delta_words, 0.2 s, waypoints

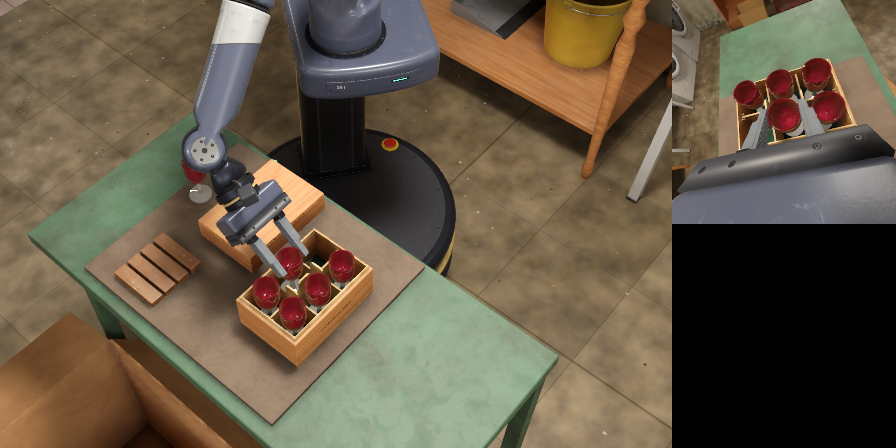R -102 1138 799, 56 67 -48, -65 1 -76, 41. Base. Camera 1260, -2 79 61, 100 2 0

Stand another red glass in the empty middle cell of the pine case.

R down 13 near 1 tipaway 0 close 9 B500500500
